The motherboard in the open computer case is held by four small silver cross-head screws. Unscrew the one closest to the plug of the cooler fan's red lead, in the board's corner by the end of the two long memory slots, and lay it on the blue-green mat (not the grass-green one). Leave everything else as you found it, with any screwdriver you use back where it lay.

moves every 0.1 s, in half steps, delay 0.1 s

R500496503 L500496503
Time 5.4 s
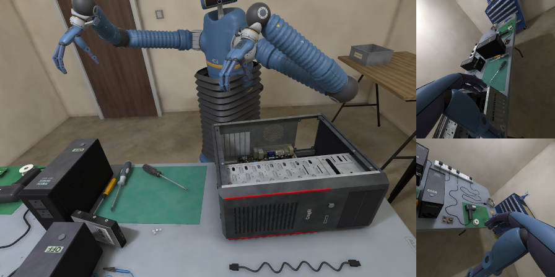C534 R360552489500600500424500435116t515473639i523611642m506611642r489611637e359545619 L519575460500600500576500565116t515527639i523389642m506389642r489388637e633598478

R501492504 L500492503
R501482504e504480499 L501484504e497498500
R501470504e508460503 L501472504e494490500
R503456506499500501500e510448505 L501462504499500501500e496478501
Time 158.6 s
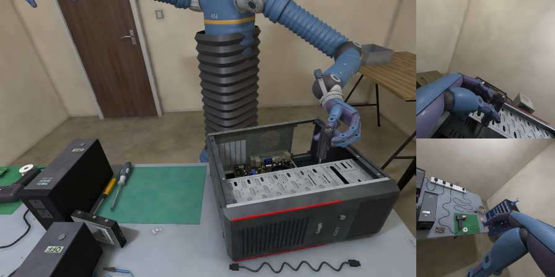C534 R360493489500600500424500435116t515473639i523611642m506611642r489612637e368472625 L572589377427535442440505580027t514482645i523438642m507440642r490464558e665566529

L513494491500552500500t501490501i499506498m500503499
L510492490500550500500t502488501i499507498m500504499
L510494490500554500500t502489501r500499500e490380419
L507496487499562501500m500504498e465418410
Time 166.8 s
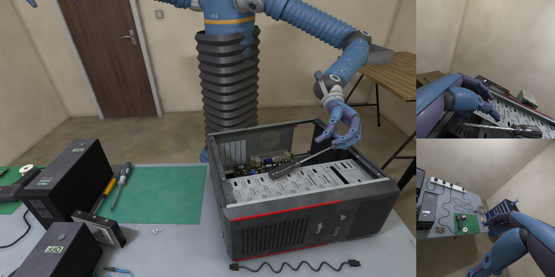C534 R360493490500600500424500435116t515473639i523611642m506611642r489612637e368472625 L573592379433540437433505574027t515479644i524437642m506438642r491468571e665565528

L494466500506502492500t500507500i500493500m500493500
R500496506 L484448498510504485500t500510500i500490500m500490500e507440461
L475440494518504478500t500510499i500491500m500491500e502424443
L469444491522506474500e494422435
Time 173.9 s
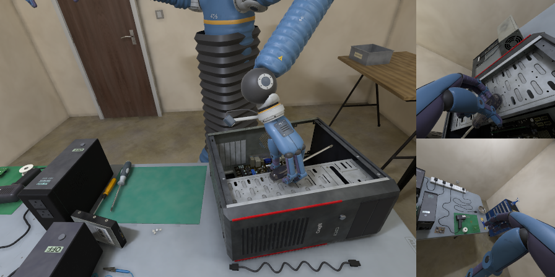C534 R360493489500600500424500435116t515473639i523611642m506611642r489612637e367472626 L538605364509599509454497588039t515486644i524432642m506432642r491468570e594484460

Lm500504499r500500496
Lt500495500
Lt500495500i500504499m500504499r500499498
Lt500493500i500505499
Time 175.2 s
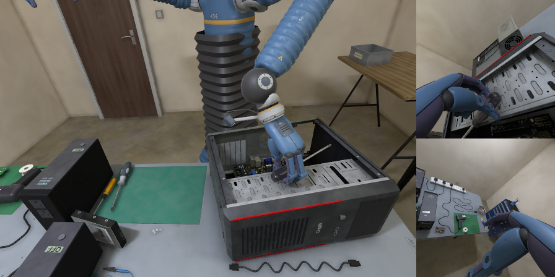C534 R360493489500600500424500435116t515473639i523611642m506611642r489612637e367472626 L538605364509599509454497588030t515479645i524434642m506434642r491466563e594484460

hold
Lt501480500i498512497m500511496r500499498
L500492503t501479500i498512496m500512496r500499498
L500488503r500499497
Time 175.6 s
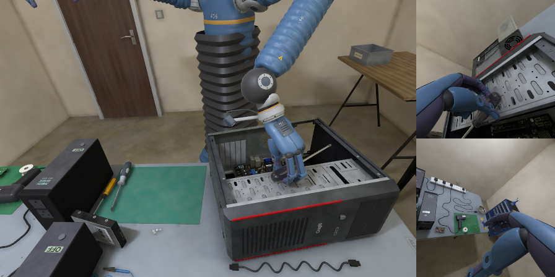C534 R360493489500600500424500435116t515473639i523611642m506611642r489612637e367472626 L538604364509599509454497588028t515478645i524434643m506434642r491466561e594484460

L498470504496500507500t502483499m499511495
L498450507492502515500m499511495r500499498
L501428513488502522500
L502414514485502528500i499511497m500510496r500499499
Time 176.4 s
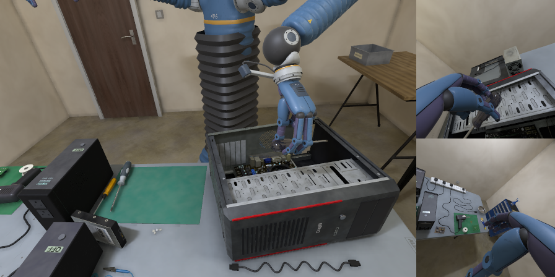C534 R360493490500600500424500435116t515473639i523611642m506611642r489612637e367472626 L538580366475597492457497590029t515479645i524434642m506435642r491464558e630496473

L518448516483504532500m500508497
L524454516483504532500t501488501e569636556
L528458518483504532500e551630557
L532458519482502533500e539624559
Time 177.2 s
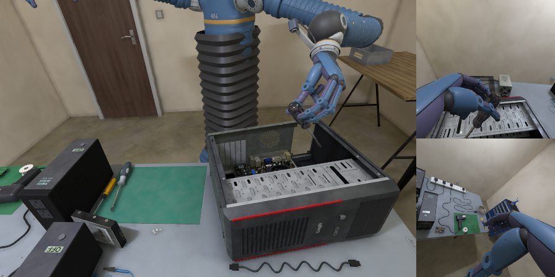C534 R359493490500600500424500435116t515473639i523611642m506611642r489612637e367472626 L548562371434570473463501593028t515478645i524434642m506435642r491464558e653551501

L545482524485504533500t502478499m500513495
L545490524485506533500t502480499i498513496m500512495
L542500524486514532500t502481499i498512496
L539510521489520529500m500511495e521520546
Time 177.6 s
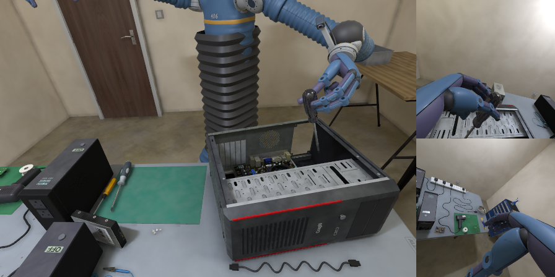C534 R360493490500600500424500435116t515473639i523611642m506611642r489612637e367472626 L556560376418549471468502595028t515478645i523434642m506435642r491464558e655567515

R500496503 L540518520489520529500t502482499
L543522520489520529500e505532537
L548526518491520528500t501482500i499511497e478566535
L545528516491522528500t501483500m499510496e445596527
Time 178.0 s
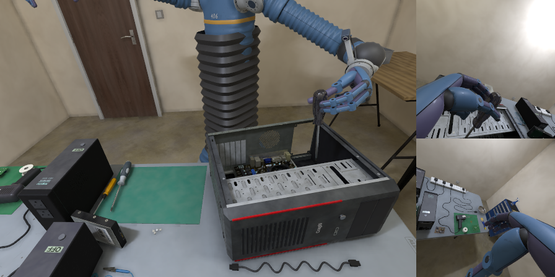C534 R360493490500600500424500435116t515473639i523611642m506611642r489612637e368472626 L565564380406529481482504598029t515479645i523434642m507435642r491464558e656575524

L528540512492524521500t501484500i499510497m499509496e429596509
L511550506495526513500e427574489
L501544504497524506500e444544478
L500534503499518501500
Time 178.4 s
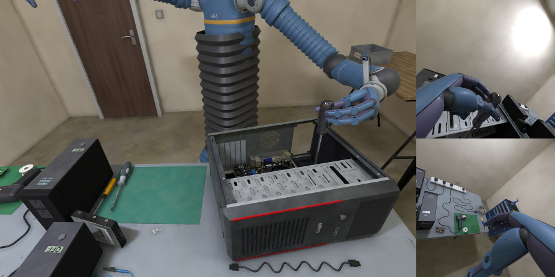C534 R360493489500600500424500435116t515473639i523611642m506611642r489612637e368472625 L569574381402518497498506600029t515479645i523434642m506435642r491464558e644590525

L500518503
hold
hold
hold
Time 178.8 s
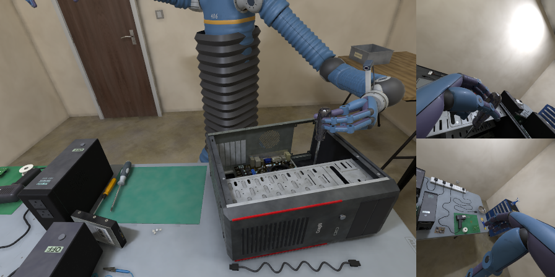C534 R360493490500600500424500435116t515473639i523611642m506611642r489612637e367472626 L568577382402518501502507600029t515479645i523434642m506435642r491464558e642591524

L502516493499510499500
L505534485496520498500
L505538482496520498500
L502534484497518500500
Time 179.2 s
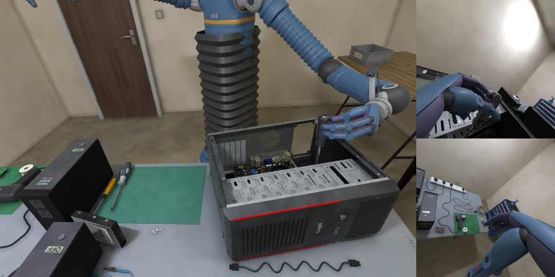C534 R360493489500600500424500435116t515473639i523611642m506611642r489612637e368472625 L569583379402519511513508599029t515479645i523434642m506435642r491464558e636592518

R500496506 L500526489497514500500
L499518493499510499500
L499508499
hold
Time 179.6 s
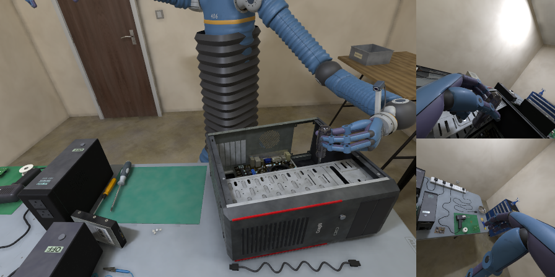C534 R359493489500600500424500435116t515473639i523611642m506611642r489612637e367472626 L569588377404519519521509597029t515479645i523434642m506435642r491464558e632591512

R501496504 L500496503500500500500
hold
hold
L503498506
L503502509
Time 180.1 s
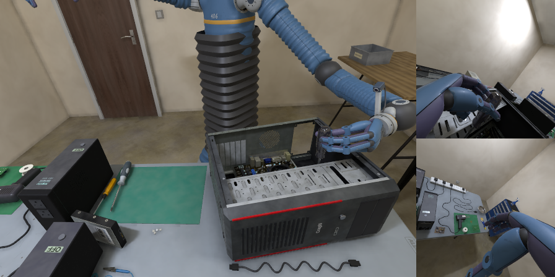C534 R360493489500600500424500435116t515473639i523611642m506611642r489612637e367472626 L569589377404519519521509597029t515479645i523434642m506435642r491464558e632591512

L501502507
L501500504
L500500503t500484500m500510496
L500500503
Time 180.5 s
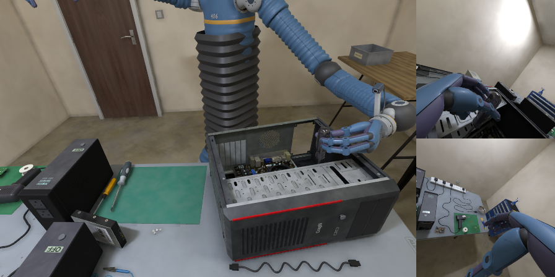C534 R360493489500600500424500435116t515473639i523611642m506611642r489612637e367472626 L569590378404519519521509597029t515479645i523434642m506435642r491464558e631592513

L500500503
hold
hold
L501502504500488500500t499483499i499511496
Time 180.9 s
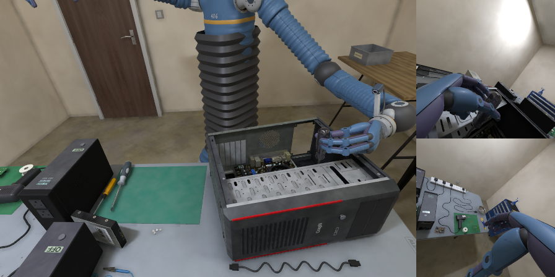C534 R360493490500600500424500435116t515473639i523611642m506611642r489612637e368472626 L569590378404519519521509597029t515478645i523434642m506435642r491464558e631592513

L500502506500474500500e513522540
L498504510501454499500
L500504511501438499500
L501502513500448500500t498485500i498511497e528520570
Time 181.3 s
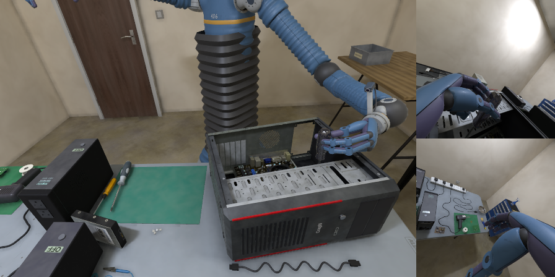C534 R360493490500600500424500435116t515473639i523611642m506611642r489612637e368472626 L569591377402520495496508600029t516478645i524434642m506435642r491464558e638597526

L500502508499466501500e511514541
L498502504501474501500t499486500i499510497m500509496e506508524
L498498504501476501500t502485500i499509497
R500496506 L498494507500478500500m500510496
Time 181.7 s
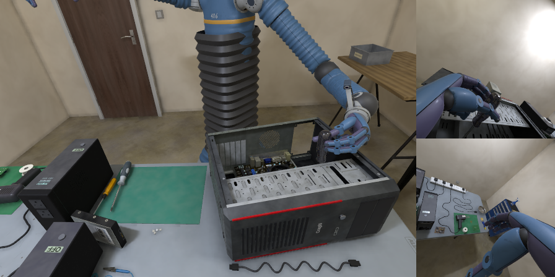C534 R360493489500600501424500435116t515473639i523611642m506611642r489612637e368472625 L569592376407519470471508595029t514479645i524434642m506435642r491464558e642597534

R500494508 L497494508499478499500e505502514
L495492510497478500500e450556522
L496492507499474501500e392602531
L496494504500470500500e360610530
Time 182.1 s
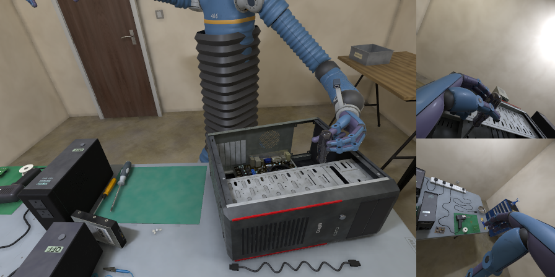C534 R360493490500600500424500435116t515473639i523611642m506611642r489612637e368472626 L569591377413519455456509589029t514479645i524434642m507435642r491464558e634607539

L496496504500468500500e353596525
L497496506500466500500t502484500e355580518
L497496506500460500500e331574516
L496496507499452499500e297568512
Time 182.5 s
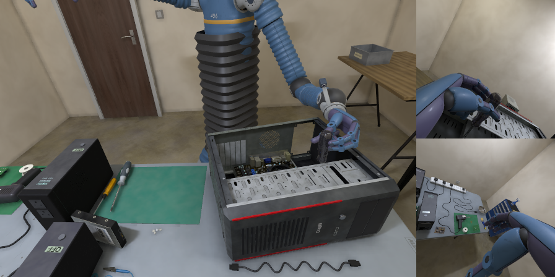C534 R359493489500600500424500435116t515473639i523611642m506611642r489612637e368472625 L569591376426519435435508576029t514479645i524434642m507435642r491464558e602626544

L493494507499446499500e276550507
L491496505500444500500e274526499
L491494503500444500500e275502489
L494496503500446500500e284482483
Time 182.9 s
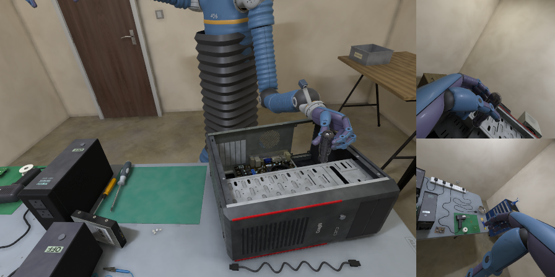C534 R359493489500600500424500435116t515473639i523611642m506611642r489612637e368472625 L570591376456519412412508546029t514479645i524434642m507435642r491464558e556632545

L493496504500448500500e301464478
L494496503500450500500e323452475
L493496501501454499500t503484500m499510495e355448471
L493496501501460499500e403458473
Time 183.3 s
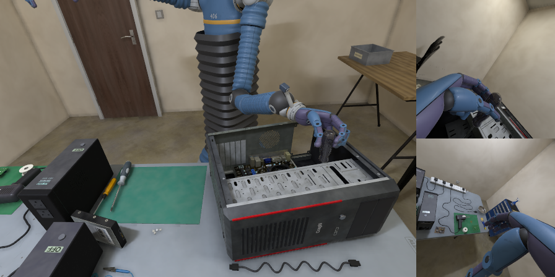C534 R359493489500600500424500435116t515473639i523611642m506611642r489612637e368472625 L570591376490519402401508511029t514479645i524434642m507435642r491464558e521624541

L496496501499468499500e450472479
L500494500t503482500i499510497m500511495
Lt502481500
L503494503501498499500t502480500i499511497
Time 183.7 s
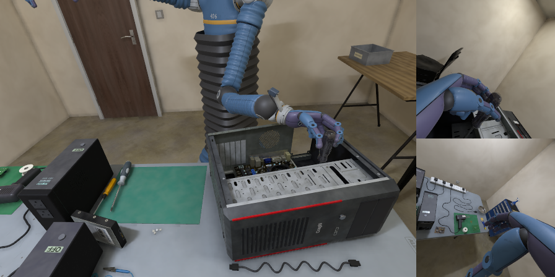C534 R359493489500600500424500435116t515473639i523611642m506611642r489612637e368472625 L570591375508518402401509493029t516479645i524434642m506435641r491464558e515621539

hold
L500496503500500500500i498512496m499511495
Lt501480499m499512495
L500494503
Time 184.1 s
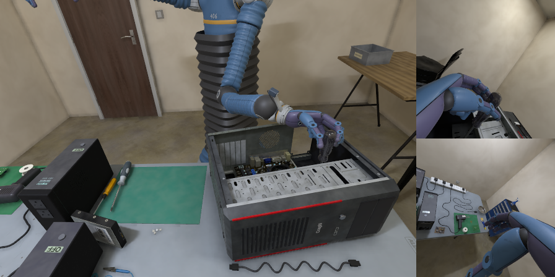C534 R359493489500600500424500435116t515473639i523611642m506611642r489612637e368472625 L570591375509519402401509493028t516478645i524434642m506435641r491464558e514621539

L500488503t501479499i498513496
L500482503
L503480503500510500500
L506484503499522501500
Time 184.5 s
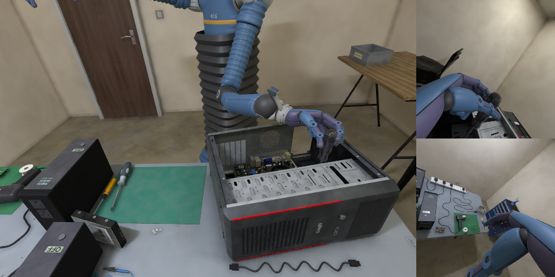C534 R360493489500600500424500435116t515473639i523611642m506611642r489612637e368472625 L570590375508519402401509494029t515479645i523434642m506435641r491464558e515621539

L510490505500534503500e591538518
L510492505500544500500e648552523
L510494505500550500500e692550523
L508496503500554500500e702534519
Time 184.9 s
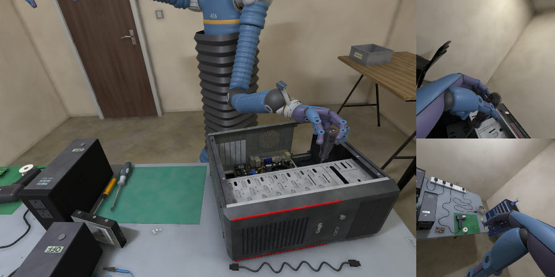C534 R360493489500600500424500435116t515473639i523611642m506611642r489612637e368472625 L570588375482519403402508520029t515479645i523434642m506435641r491464558e543630543

L507496502500556500500e701514512
L507494502499556501500e702494505
L506494500501556501500e708476497
L506492500501556501500e711454488
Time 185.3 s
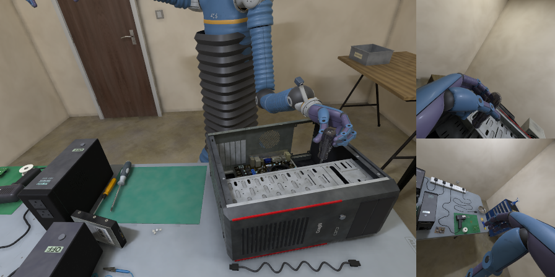C534 R360493489500600500424500435116t515473639i523611642m506611642r489612637e368472625 L569589376446519418417507556029t515479645i523434642m506435641r491464558e584630544

L508494500500552500500e697436482
L508494500500544500500e675424479
L507494499500540500500e662412474
L504494499500538500500t500479499i499512496e660394465
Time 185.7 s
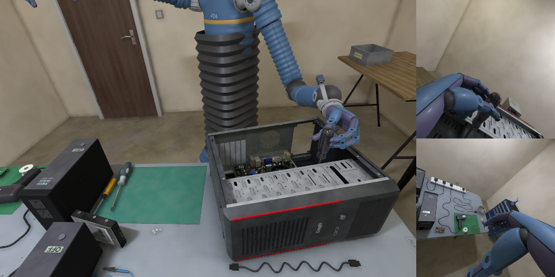C534 R360493489500600500424500435116t515473639i523611642m506611642r489612637e368472625 L569588376421519441441507581029t515479645i523434642m506435641r491464558e621616541

L504494499500532500500e648382462
L504494499500526500500e627378460
L503496500500522500500e592396463
L503494500500518500500
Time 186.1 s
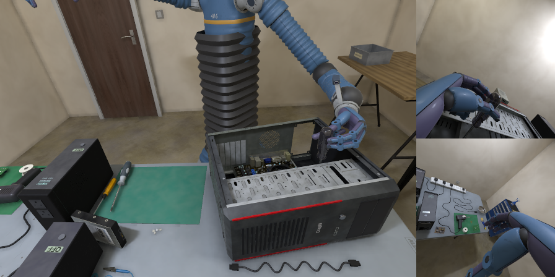C534 R360493489500600500424500435116t515473639i523611642m506611642r489612637e368472625 L569589376410519460461507592029t514478645i523434642m506435641r491464558e647593534

L503494500500518500500t502480499e508478476
L503494500500520500500
L503494500500520500500
L500494500500528500500
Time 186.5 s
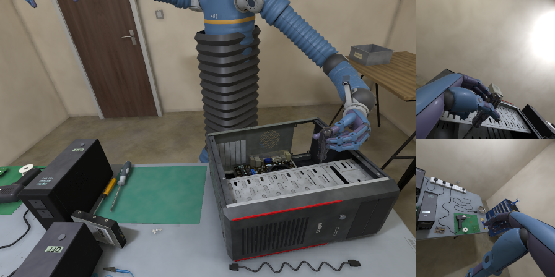C534 R359493489500600500424500435116t515473639i523611642m506611642r489612637e368472625 L569589376406519473474507596029t514479645i523434642m506435641r491464558e645593531

L500496494500548500500t502482500i499511497m500511496
L500496494500558500500m500510496
L502494496499550501500t502483500
L503496500500532500500t501484500
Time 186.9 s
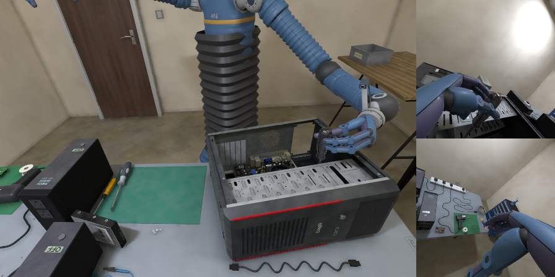C534 R360493489500600500424500435116t515473639i523611642m506611642r489612637e368472625 L569589377402519506507507600029t515479645i524434642m506435642r491464558e634593517

L503496503500516500500
L501492504
hold
hold
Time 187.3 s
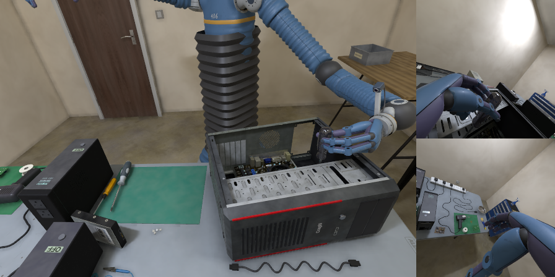C534 R360493490500600500424500435116t515473639i523611642m506611642r489612637e367472626 L570589377403519516518507598029t515479645i524434642m506435642r491464558e633591514

hold
hold
L500498500
Le499494493
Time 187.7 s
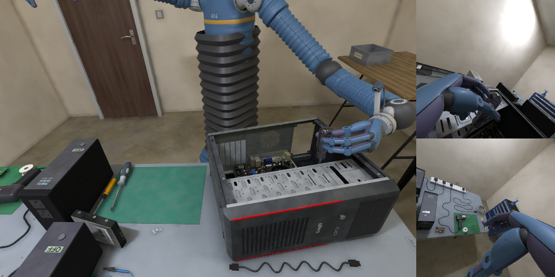C534 R359493489500600500424500435116t515473639i523611642m506611642r489612637e367472626 L569589377403519516518507598029t515479645i524434642m506435642r491464558e633591513

hold
hold
hold
L498494507
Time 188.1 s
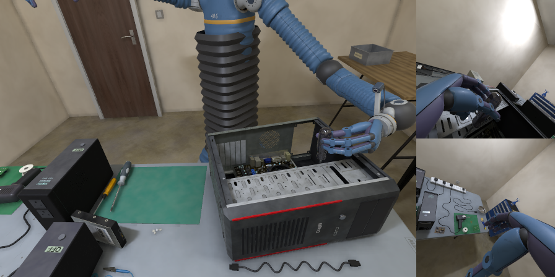C534 R360493489500600500424500435116t515473639i523611642m506611642r489612637e367472626 L569590377403519516517507598029t515479645i524434642m506435642r491464558e633591513

L498492507
L498490507
L498488507t502483500
hold
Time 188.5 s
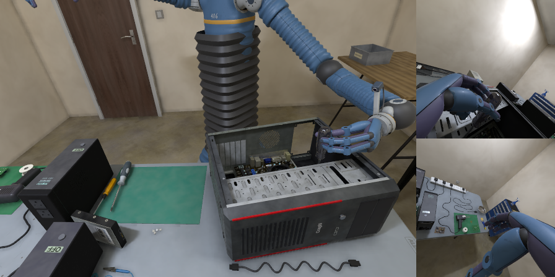C534 R360493489500600500424500435116t515473639i523611642m506611642r489612637e367472626 L569589378403519516518507598029t515479645i524434642m506435642r491464558e634591514

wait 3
L501494504
hold
L500492506
hold
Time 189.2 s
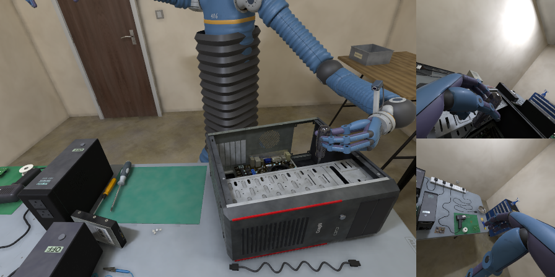C534 R360493489500600500424500435116t515473639i523611642m506611642r489612637e367472626 L569588378403519516518507598029t515479645i524434642m506435642r491464558e634591515

hold
hold
L500500500
L500506497t502482500i498511496m500511496
L500506500
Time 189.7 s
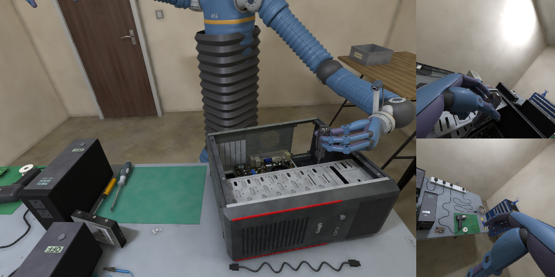C534 R360493489500600500424500435116t515473639i523611642m506611642r489612637e367472626 L569589377403519516518507598029t515479645i524434642m506435642r491464558e634591514

L500502503
L500500503t501480499i499512496m500511495
L500500503t501478499i499513496m499512495
Lt501477499
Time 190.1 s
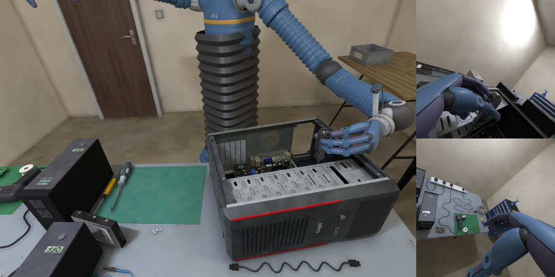C534 R360493489500600500424500435116t515473639i523611642m506611642r489612637e367472626 L569591377403519516517507598029t515479645i524435642m507435642r491464558e633592514

hold
Lt502478499m500512495
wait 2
L501492504
L501488504
